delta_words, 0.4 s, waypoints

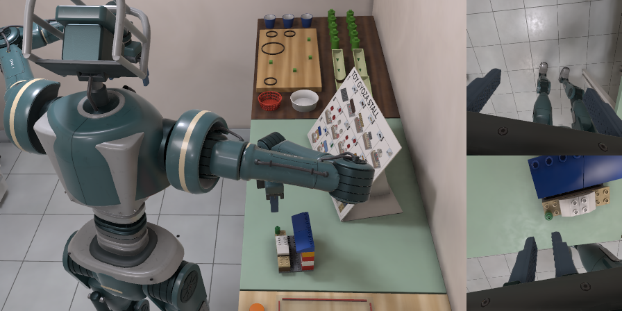R 45 1117 1079, 1 100 0, 3 0 -100, 21. L -373 904 1426, 0 100 0, 93 0 -38, 110. Base. Camera 1257, -4 65 76, 100 6 0

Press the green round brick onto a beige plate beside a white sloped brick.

R left 36 up 56 away 59 tipaway 0 open 58 L right 0
